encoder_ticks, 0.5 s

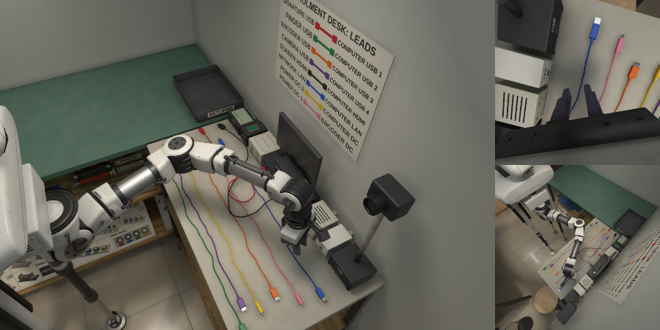R joints -21 95 82 83 -94 -88 -1, 800 -238 72, 8 -15 -98, -88 -47 0, 26. Torso joints 540. Base. Camera 444 -601 976, 30 59 -75, 89 -45 1
1807,3133,2986,2994,974,1047,2038,26,540,0,0,2048

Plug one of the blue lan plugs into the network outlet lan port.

1982,3117,3000,2827,969,1051,2280,26,539,0,0,2048
